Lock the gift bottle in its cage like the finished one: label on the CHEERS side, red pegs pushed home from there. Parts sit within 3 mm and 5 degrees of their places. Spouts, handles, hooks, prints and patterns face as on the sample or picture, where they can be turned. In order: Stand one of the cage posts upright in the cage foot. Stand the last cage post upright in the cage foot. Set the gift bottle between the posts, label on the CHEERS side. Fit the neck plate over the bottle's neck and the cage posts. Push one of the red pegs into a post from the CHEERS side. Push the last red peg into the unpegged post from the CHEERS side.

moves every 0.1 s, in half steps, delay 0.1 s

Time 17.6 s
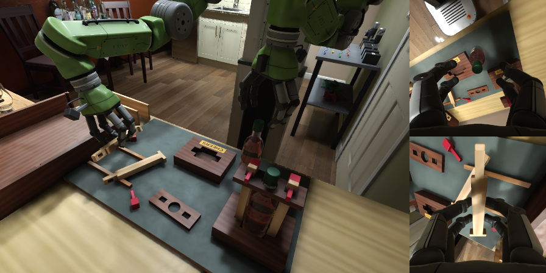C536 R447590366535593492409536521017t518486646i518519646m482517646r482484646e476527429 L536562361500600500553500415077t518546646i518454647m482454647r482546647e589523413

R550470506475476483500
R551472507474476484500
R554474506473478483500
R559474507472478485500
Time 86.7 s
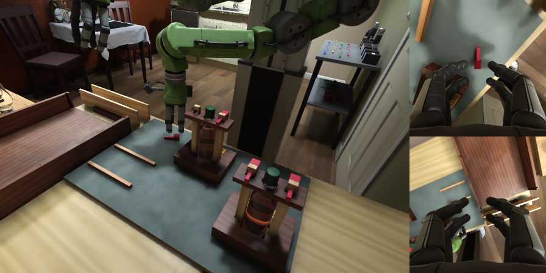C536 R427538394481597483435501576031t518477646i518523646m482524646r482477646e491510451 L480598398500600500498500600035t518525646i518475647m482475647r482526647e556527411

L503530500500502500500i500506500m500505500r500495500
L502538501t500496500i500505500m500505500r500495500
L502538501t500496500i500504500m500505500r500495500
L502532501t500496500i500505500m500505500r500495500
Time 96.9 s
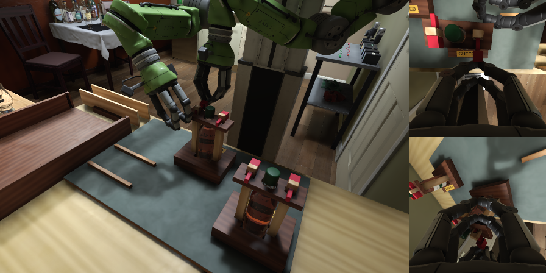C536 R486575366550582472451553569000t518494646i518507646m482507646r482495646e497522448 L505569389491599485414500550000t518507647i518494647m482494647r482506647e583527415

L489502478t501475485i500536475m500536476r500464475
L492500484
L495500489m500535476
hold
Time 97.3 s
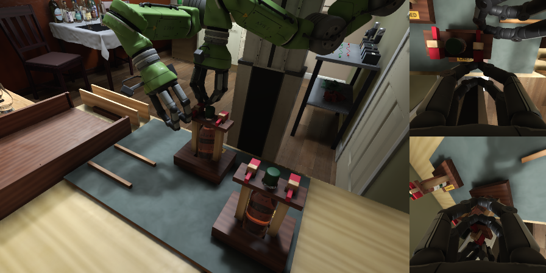C536 R486575366550582472450553569000t518494646i518507646m482508646r482495646e497522448 L503569386492599485413500550000t518505646i518495646m482495646r482505646e580527414

R503500502 L501500498
R501500498 L505500506
R497500493 L510498514
R496500492 L512496518
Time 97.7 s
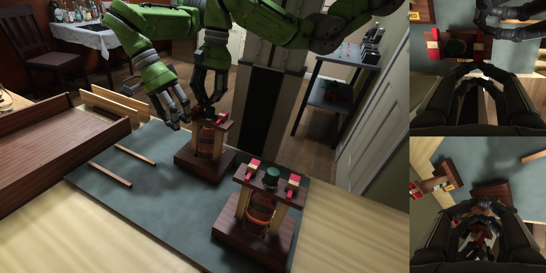C536 R486575366550582472450553569000t518494646i518506646m482508646r482495646e496522448 L503569386492599485413500550000t518505646i518495646m482495646r482505646e581527414

R496498492 L510496517t500479488i500532479m500532479r500467479
L506498512t500476485i500535475m500535475r500465475
Lm500535476
hold
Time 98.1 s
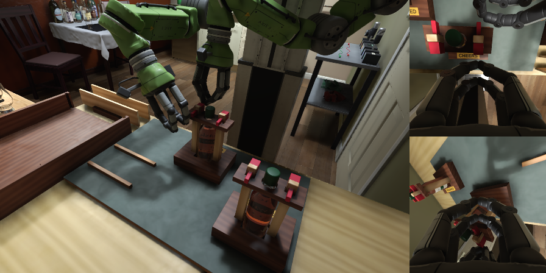C536 R485575364550582472451553569000t518494646i518506646m482508646r482495646e495521446 L505569389491598485414500550000t519505646i518495646m482495646r482505646e583527415

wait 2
Lt500482490i500528483m500527483r500472483
R500500500 Lt500489494i500518490m500518490r500481490
Lt500497498i500508496m500508496r500492496
Lt500500499i500503498m500503498r500496498
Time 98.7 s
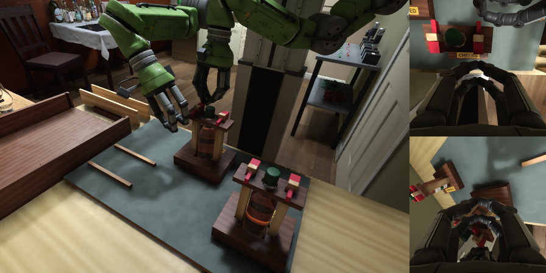C536 R485575364550582472451553569000t518494646i518506646m482508646r482495646e495522446 L505569389491599485414500550000t518506646i518495646m482495646r482505647e583527415

Lm500503498r500497498
Lt500499499
Rt500501499i500497499m500497499r500503499 L502498501t500499499i500503499m500503498r500497498
R498498496t500490502i500509502m500509502r500491502 L505494506t500511501i500490502m500491501r500509501
R493498493t500468503i500532503m500531503r500468503 L514488512t500531503i500467504m500468503r500533503
R482494495t500457501i500544501m500544501r500455501 L532478517t500542501i500452501m500458502r500546501
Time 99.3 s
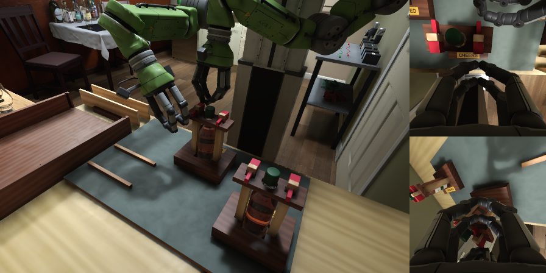C536 R485575364550582472451553569000t518493646i518507646m482508646r482494646e495521446 L505569389491599485414500550000t518508646i518495646m482493646r482506646e583527415

R470488501i500540499m500539499r500459499 L550468516t500534500i500459499m500459499r500541499
R459478520t500479497i500524497r500475497 L574468503t500520498m500475497
R454474541t500492498m500510498e488496511 L588472483i500491498r500510498
R452470561m500503499r500497499 L597478463t500503499m500496499r500503499
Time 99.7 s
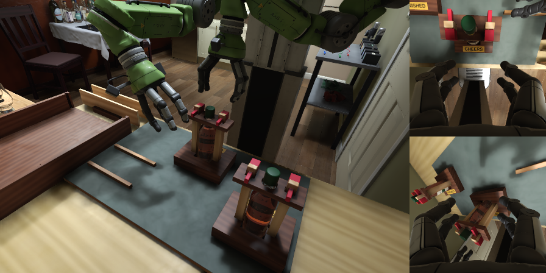C536 R479573364550582472451553569085t518450647i518550648m482551647r482450648e492520444 L514563391491598485414500550087t518551647i518449648m482449648r482552648e592525417

R451468573 L597484449
R455470574 L596490440m500501500r500499500e545506534
R460474567502498501500t500501500i500499500m500499500 L595492438
R470480550 L590492441t500499500
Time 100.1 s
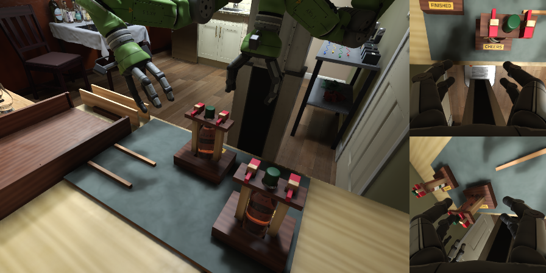C536 R470567376550582472451553569092t518446646i518554647m482554646r482446647e492518450 L531560383490598485414499550092t518554647i518446647m482445647r482554647e605524422

R481486531 L584490447i500501499m500501500
R491494516 L566494461
L547496475
R500498500500500500500 L524498487
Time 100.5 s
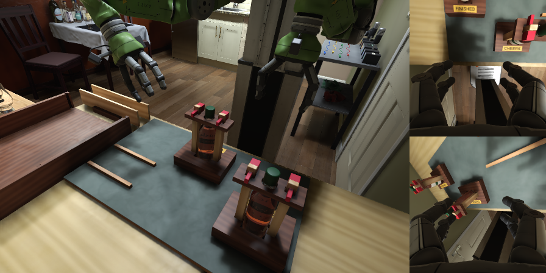C536 R464564385549582473450553569090t518447646i518553647m482553646r482446647e491516452 L550558371491599486414499550090t518553646i518447647m482446646r482554647e608522431

R502500501
hold
hold
hold
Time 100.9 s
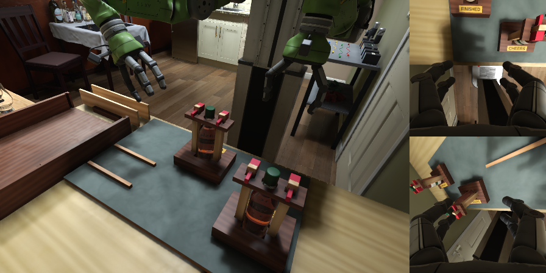C536 R464564385550582473450553569090t518447646i518553647m482553646r482446647e491516452 L553558369491599485414500550090t518553646i518447646m482446646r482554647e607522432

R502498501
hold
hold
hold
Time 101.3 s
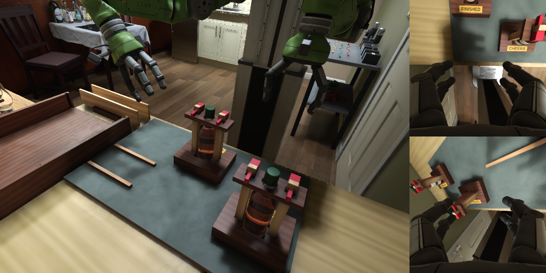C536 R464564385550582473450553569090t518447646i518553647m482553646r482446647e491516452 L553558369491599485414500550090t518553646i518447646m482446646r482554647e607522432

hold
hold
hold
hold
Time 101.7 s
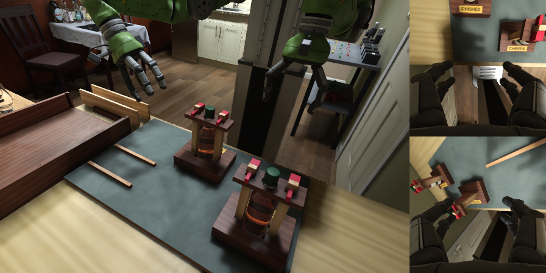C536 R464564385550582473450553569090t518447646i518553647m482553646r482446647e491516452 L553558369491599485414500550090t518553646i518447646m482446646r482554647e607522432

done
